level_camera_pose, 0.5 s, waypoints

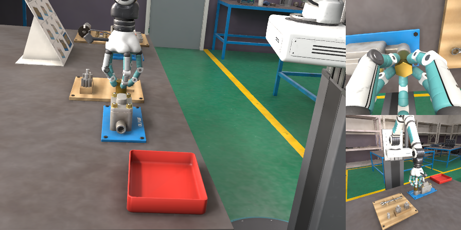R -121 338 1157, 0 100 0, 78 0 63, 30, tips 0 -23 147, 22 -7 148, 13 19 147, -13 18 148, -21 -7 148. Camera 441, 3 35 94, 100 -9 0
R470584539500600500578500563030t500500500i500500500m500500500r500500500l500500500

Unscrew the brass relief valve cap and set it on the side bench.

R470584539500600500486500599010t500532479i461511467m477466468r524467467l539512467
